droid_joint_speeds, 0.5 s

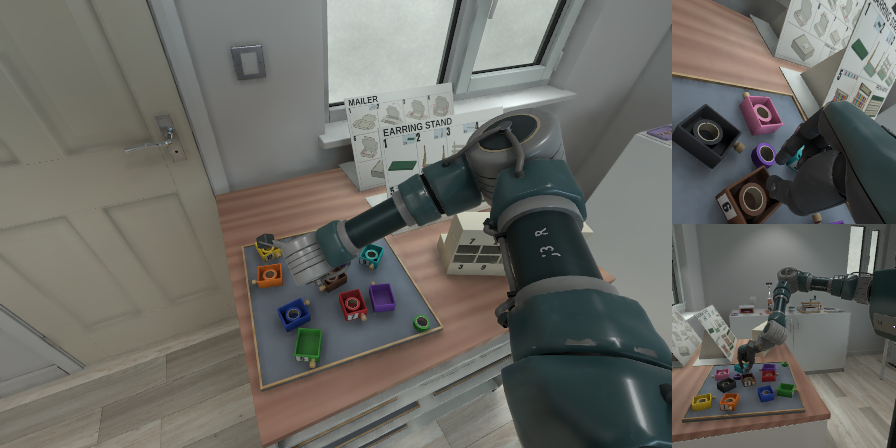R joints 101 37 -130 111 -137 86 -48, 557 -207 892, 16 -16 -97, 69 -69 22, 4, tips 15 33 124, 16 61 125, 7 43 74, -10 40 66, -21 39 59. Torso joints 699. Base. Head -23 42. Camera 131 -35 1427, 68 -28 -67, -39 -92 0

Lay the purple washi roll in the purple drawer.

[0.01, 0.14, 0.14, -0.44, 0.46, -0.33, -0.43, 0.96, 0.000, 0.000, 0.000, 0.000, 0.000, 0.000, 0.000, 0.000, 0.000, 0.000, 0.000, 0.000, 0.000, 0.000, 0.000, 0.000, 0.000, 0.000, 0.000, 0.00, 0.00]
